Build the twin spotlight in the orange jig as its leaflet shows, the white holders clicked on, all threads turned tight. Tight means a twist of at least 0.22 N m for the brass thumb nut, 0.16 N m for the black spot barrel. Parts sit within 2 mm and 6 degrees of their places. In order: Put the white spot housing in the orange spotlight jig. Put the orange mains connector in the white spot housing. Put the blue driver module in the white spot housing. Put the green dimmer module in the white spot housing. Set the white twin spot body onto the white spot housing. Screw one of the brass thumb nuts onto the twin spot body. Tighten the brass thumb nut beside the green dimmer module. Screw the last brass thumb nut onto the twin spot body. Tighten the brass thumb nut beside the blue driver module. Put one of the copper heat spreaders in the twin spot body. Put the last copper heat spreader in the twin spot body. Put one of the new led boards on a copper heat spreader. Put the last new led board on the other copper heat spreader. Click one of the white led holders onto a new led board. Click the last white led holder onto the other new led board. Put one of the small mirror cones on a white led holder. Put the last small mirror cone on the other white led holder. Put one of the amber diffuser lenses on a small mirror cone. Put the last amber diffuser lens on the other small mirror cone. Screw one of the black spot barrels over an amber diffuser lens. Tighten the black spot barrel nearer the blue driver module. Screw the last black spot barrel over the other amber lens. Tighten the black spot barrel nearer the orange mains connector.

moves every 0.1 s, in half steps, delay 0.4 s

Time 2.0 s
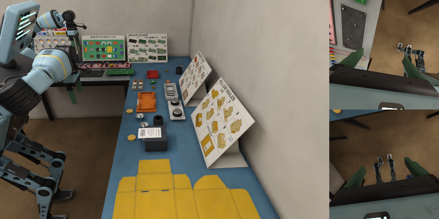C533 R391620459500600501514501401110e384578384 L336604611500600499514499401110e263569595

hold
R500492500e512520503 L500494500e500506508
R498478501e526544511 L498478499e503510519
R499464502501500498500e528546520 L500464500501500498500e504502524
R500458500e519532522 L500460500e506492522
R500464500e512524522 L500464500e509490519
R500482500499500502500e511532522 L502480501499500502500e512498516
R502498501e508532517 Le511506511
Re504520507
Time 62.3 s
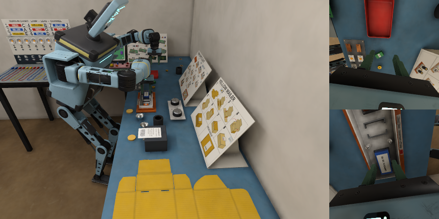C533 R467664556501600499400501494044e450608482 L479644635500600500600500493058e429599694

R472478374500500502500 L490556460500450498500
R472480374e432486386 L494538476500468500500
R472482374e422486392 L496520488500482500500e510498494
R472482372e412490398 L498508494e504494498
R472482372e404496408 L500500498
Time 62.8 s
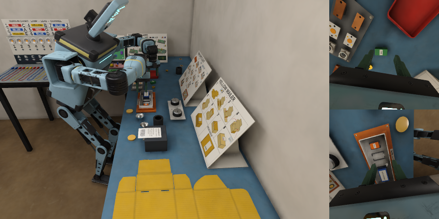C533 R462651531501600500400501495044e443601460 L475664621500600500587500550058e437605690

R472482372e396496416
R472482374e390496426
R472480374e388498438
R472482374e388498450
R472482374
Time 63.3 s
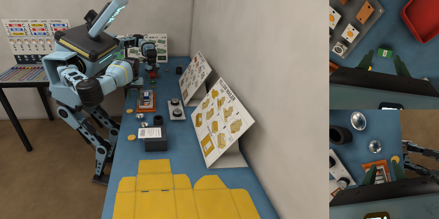C533 R454646497500600500400500495044e421598431 L474668618500600500580500560058e440606688

R474480376
R476484388
R480486404
R486490434
R492496466
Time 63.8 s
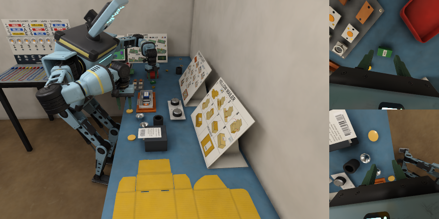C533 R446640462500600500400501495044e390598415 L474668618500600500580500560058e440606688

R498500486
hold
hold
hold
L502520500
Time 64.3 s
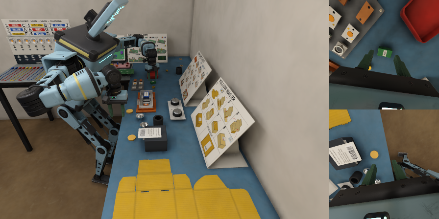C533 R442638444500600500400500495044e374598412 L474668619500600500580500560058e440606688

L504538500498500500500
L504536502
L502522502
L500512500
hold
hold
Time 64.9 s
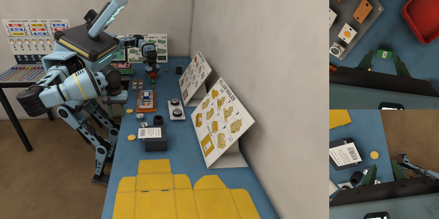C533 R442638444500600500400500495044e374599412 L474672618500600500580500560058e440607687

L500498500500500500460
L500498500500500500460
L500500500500500500460
L500500500500500500490
L500500500500500500490
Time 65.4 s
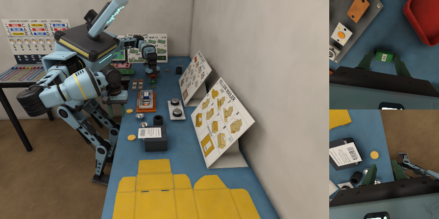C533 R442638444500600500400500495044e374599412 L475676619500600500580500560058e440608687

L500500500500500500490
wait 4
L500474496
L498446488500502500500
L496422464500506500500
L494410436500512502500
L494420410500518502500e572476440
